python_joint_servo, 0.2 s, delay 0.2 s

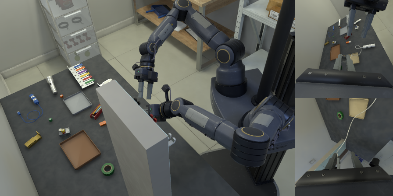R joints 54 54 74 106 141 -37 79, 506 -101 1064, 28 73 -62, -69 -29 -66, 44. L joints 32 50 62 116 66 -25 15, 522 -2 1067, 57 -59 -57, -80 -25 -55, 13. Torso joints 587. Base. Camera 590 785 1963, -7 -69 -72, -98 20 -9
right.servo_j([0.950, 0.938, 1.294, 1.852, 2.458, -0.652, 1.381])
right.gripper.move(0.044)
left.servo_j([0.551, 0.872, 1.087, 2.029, 1.148, -0.441, 0.260])
left.gripper.move(0.013)
torso.move(0.587)
base.move(0.000, 0.000, 0.000)

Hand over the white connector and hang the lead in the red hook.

right.servo_j([1.115, 0.884, 1.378, 1.933, 2.351, -0.689, 1.159])
left.servo_j([0.465, 0.801, 1.200, 1.988, 1.310, -0.530, 0.392])
left.gripper.move(0.009)
